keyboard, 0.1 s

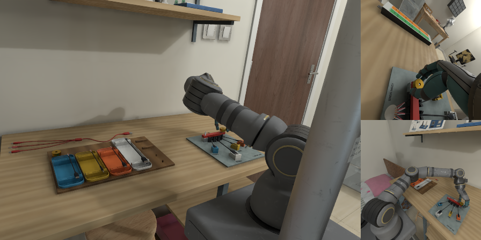R 213 359 953, -1 100 1, 100 1 -1, 27, tips 14 19 104, 20 59 105, 5 60 105. Base. Camera 409, 3 33 94, 100 -9 0

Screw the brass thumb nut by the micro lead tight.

> q12 z2
